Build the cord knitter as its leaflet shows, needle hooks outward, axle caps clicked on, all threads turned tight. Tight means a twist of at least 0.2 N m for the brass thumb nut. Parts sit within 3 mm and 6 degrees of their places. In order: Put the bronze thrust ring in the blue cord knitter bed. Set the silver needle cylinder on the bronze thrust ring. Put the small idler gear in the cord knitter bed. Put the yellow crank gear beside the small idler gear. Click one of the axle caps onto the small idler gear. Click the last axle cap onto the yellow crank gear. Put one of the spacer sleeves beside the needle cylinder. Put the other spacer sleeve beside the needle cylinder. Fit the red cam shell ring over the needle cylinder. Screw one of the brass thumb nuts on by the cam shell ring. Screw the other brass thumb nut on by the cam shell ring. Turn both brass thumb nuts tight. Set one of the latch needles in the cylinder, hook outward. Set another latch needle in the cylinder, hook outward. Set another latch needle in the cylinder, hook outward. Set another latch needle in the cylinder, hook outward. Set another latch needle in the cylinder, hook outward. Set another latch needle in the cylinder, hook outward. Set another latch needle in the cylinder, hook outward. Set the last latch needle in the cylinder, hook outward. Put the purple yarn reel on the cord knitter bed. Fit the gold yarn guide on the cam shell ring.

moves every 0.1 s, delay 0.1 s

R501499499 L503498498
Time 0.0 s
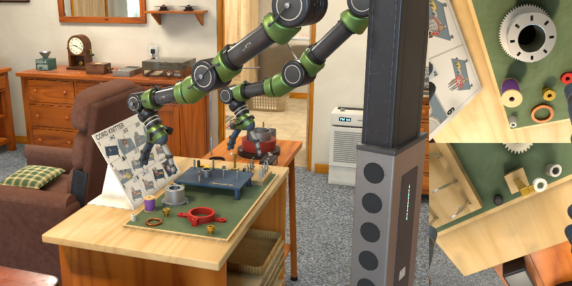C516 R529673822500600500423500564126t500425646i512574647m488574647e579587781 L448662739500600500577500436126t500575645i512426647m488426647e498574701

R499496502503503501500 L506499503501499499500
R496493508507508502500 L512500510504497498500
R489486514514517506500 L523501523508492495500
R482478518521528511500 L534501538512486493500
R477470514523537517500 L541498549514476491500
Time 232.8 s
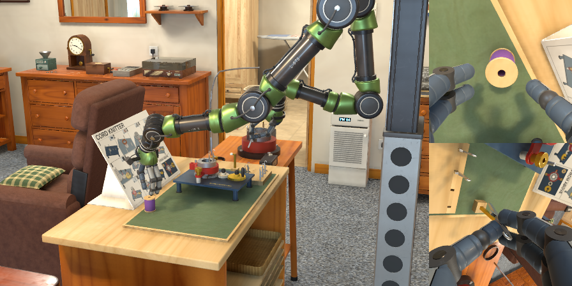C516 R533650796436574521424435498000t500495645i512507647m488504646e639616776 L441675720502600497442503582052t500535646i512466647m488466647e531596687

R433486451469546511500
R431485451468546504500
R431485451469546497500
R435486454473544490500
R440487459477541483500
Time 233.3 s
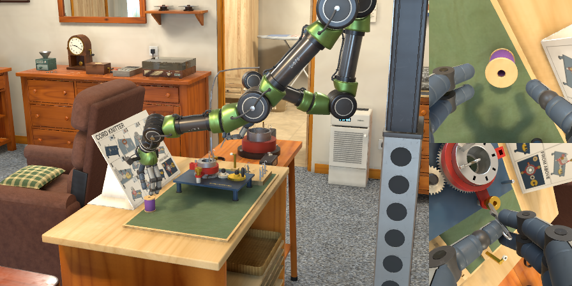C516 R506646778447580529448443563000t500495645i512507647m488504646e610615776 L441676720502600497442503582052t500535646i512466647m488466647e531596687

R450491465483536479500
R459496472489530477500
R471502480495522474500
R480507487499514472500
R488515492500509478500t500503499
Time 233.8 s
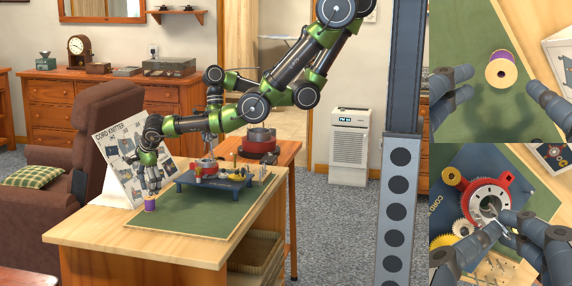C516 R491646767487594530464467587000t500495645i512507647m488504646e577603773 L441676720502600497442503582052t500535646i512466647m488466647e532596687

R494521495
R498519498
hold
hold
hold
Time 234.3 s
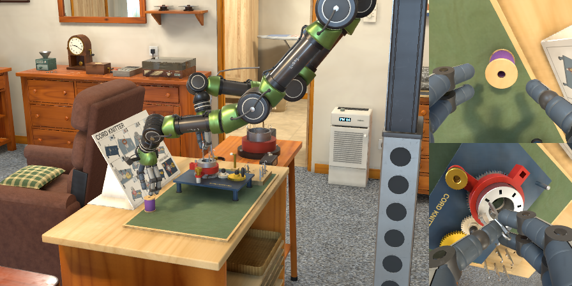C516 R489652766499595531464471589000t500494645i512506646m488504645e570597772 L441676720502600497442503582052t500535646i512466647m488466647e532596687

hold
hold
R501504499
R502507499
R502509498
R502508499
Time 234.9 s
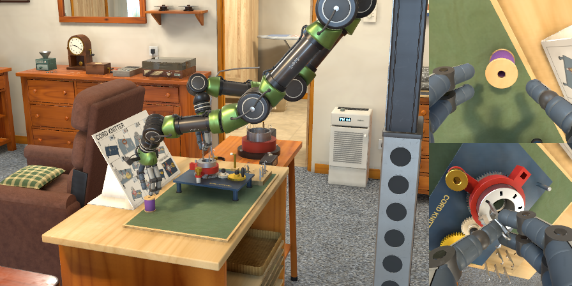C516 R489653766499595531464471589000t500494645i512506646m488504645e570598772 L441676720502600497442503582052t500535646i512466647m488466647e532596687

R501507500
R501506500
hold
hold
hold
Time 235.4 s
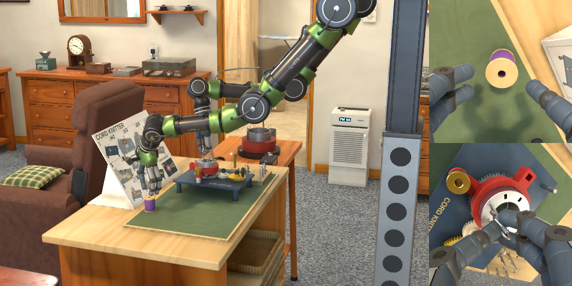C516 R489656766499595531464471589000t500494645i512506646m488504645e570598772 L441676720502600497442503582052t500535646i512466647m488466647e532596687

hold
R502504501500497500500
R502509501500494500500
R502513501500491500500i500494497
R501514501499490500500
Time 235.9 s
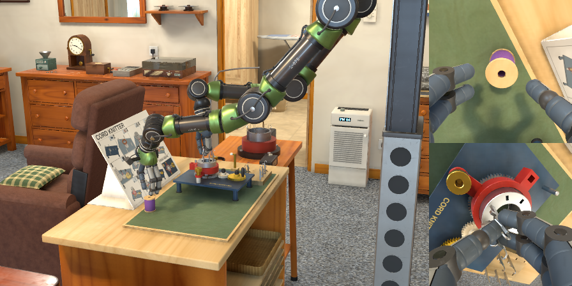C516 R489658766498595531461471588000t500494645i512506646m488504645e570598772 L441676720502600497442503582052t500535646i512466647m488466647e532596687

R501512501500492500500
R501508501
hold
R503502500500499500500t500502499i500496498m500499499
R503500500t500501500i500499500m500499500
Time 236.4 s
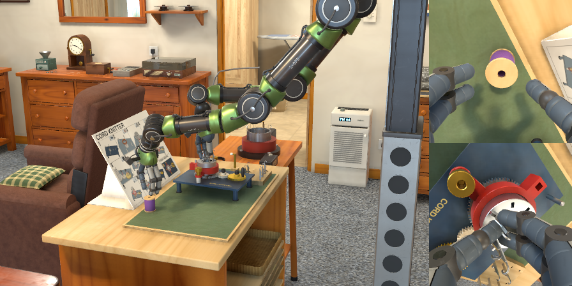C516 R489661766496595531454471584000t500494645i512506646m488504645e570597772 L441676720502600497442503582052t500535646i512466647m488466647e532596687

Rt500499500i500501500m500501500
Rt500498500i500502500m500502500
Rt500496500i500503500m500504500
Rt500495500i500504500m500505500
Rt500493500i500506500m500507501
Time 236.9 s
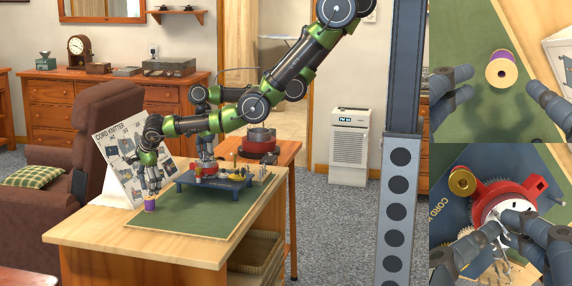C516 R489662766496595530454471584001t500490645i512510647m488508646e570598772 L441676720502600497442503582052t500535646i512466647m488466647e532596687

Ri500504500
Rm500504501
hold
hold
Rm500501500
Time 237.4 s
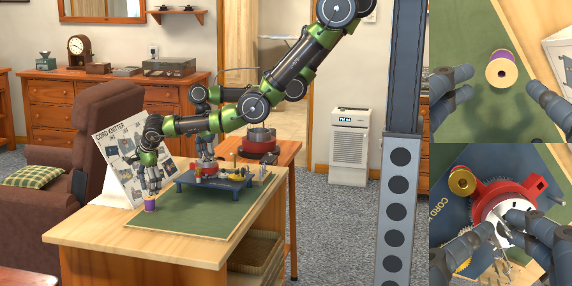C516 R490662766496595530454471584011t500485645i512514647m488513647e570598772 L441676720502600497442503582052t500535646i512466647m488466647e532596687

hold
hold
hold
R502493500
R502485500
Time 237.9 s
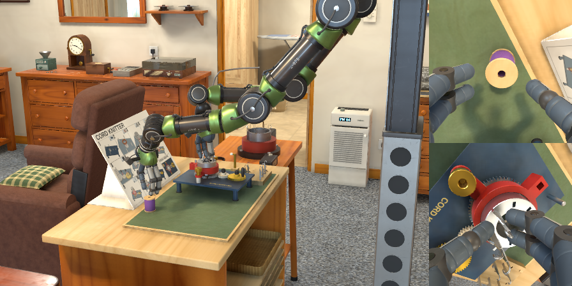C516 R489662766496595530454471584011t500485645i512514647m488514647e570598772 L441676720502600497442503582052t500535646i512466647m488466647e532596687

R502474500
R502466501500499501500
R504463502500497506500
R508465503500495512500t500499500i500501500m500501500
R514474504500492519500
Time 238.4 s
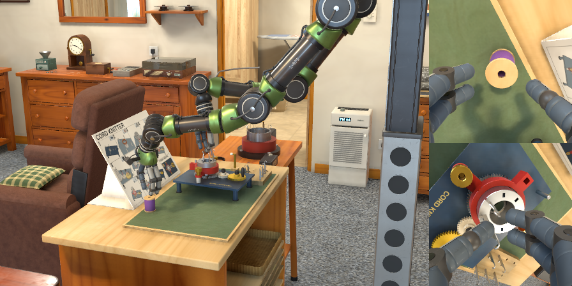C516 R490650766490595530453469583012t500485645i512514647m488514647e573600772 L441676720502600497442503582052t500535646i512466647m488466647e532596687

R520484506501488524500i500501500
R529498509504482525500
R538509512509474522500
R549519516515466517500
R557526519520459511500
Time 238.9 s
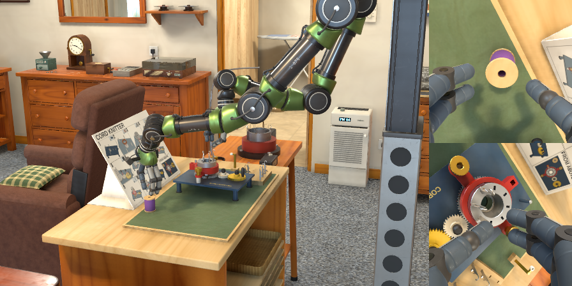C516 R498648769459587529448452571013t500484645i512515647m488515647e592610774 L441676720502600497442503582052t500535646i512466647m488466647e532596687

R566531522525453503500
R571534524528448497500
R574536525528444490500
R573536525525444484500
R567532524520447479500
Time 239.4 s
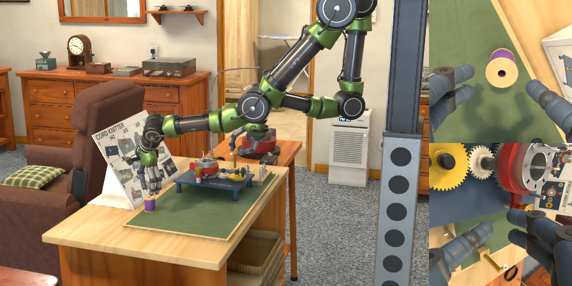C516 R522660777441578521422438508013t500484645i512515647m488515647e624617777 L441676720502600497442503582052t500535646i512466647m488466647e532596687

R558529521514453476500
R544526515509464478500
R529524510504476483500
R516518505502487489500
hold
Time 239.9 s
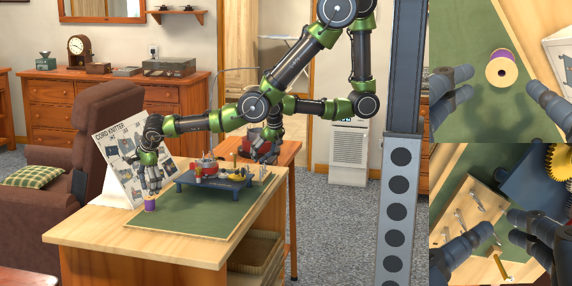C516 R541671783456590506418463456013t500484645i512515647m488515647e638616778 L441676720502600497442503582052t500535646i512466647m488466647e531596687

hold
hold
hold
hold
R501505499
R501511499
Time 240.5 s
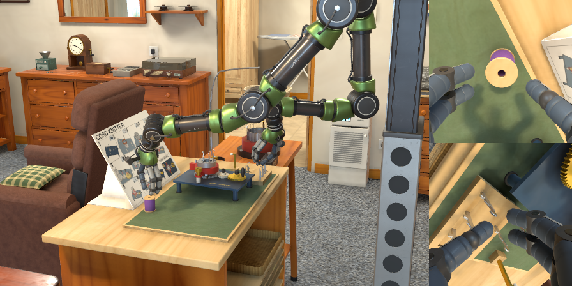C516 R543673784459591505419466453013t500484645i512515647m488515647e638616778 L441676720502600497442503582052t500535646i512466647m488466647e531596687

R501517499
R501520500
R501519500
R501516500
R501512500
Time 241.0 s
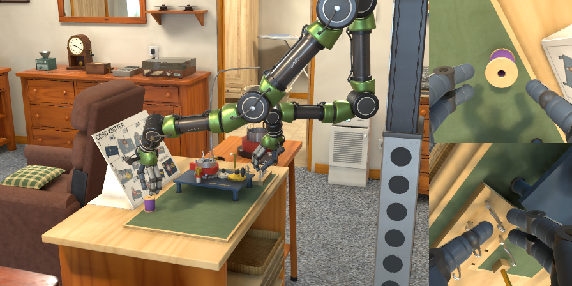C516 R543680784459591505419466453013t500484645i512515647m488515647e637616778 L441676720502600497442503582052t500535646i512466647m488466647e531596687

R501508500
hold
hold
hold
Rt500504500i500496500m500496500
Ri500495500m500495500
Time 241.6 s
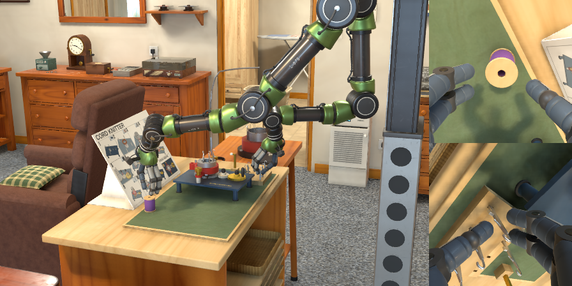C516 R543682784459591505419466453013t500484645i512515647m488515647e637616778 L441676720502600497442503582052t500535646i512466647m488466647e531596687

Rt500504500i500495500m500495500
Rt500504500i500495500m500495500
Rt500504500i500495500m500495500
Rt500504500i500495500m500495500
Rt500505500i500496500m500496500
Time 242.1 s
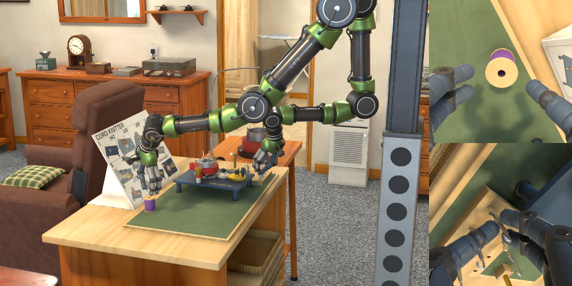C516 R543682784459591505419466453000t500491645i512507647m488507647e637616778 L441676720502600497442503582052t500535646i512466647m488466647e531596687

Rt500503499i500497499m500497499
Rt500504498i500495498m500497498
Ri500495497m500497498
Rt500505498i500494498m500496499
hold
